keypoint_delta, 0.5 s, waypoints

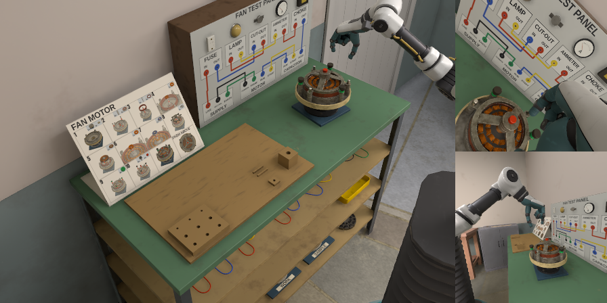R 363 823 1409, -7 100 5, -80 -9 60, 32, tips 15 14 125, 15 79 125, 6 43 74, -10 40 66, -22 39 60. Base. Camera 1098, -3 67 74, 100 4 0

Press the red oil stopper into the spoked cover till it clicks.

R515486483498499503505500497t500500500i500499500m500499499r500500500l500500500 B500500500
